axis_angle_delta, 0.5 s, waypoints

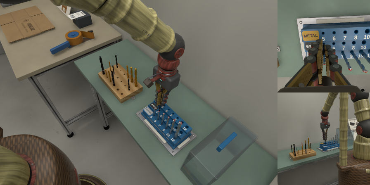R 623 95 977, 0 0 -100, 23 -97 0, 3. Camera 360 -275 1576, 25 59 -77, 92 -40 -1

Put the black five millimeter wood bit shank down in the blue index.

position: 0.0 0.0 -0.5; rotation: 0.28 -0.95 0.10 0.1; gripper: 1.8
